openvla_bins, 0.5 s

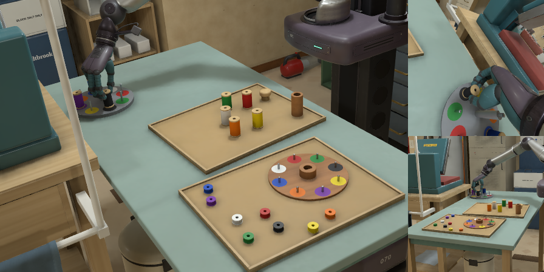R -292 -130 1568, 10 86 50, -50 48 -72, 22, tips 15 28 124, 24 66 125, 6 64 126, -10 42 56, -22 42 51. Base. Camera 1501, -10 -86 -51

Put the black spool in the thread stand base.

128 129 129 128 128 128 18 128 126 129 128 129 128 128 129 128 128 128 128 128 128 128 128 128 128
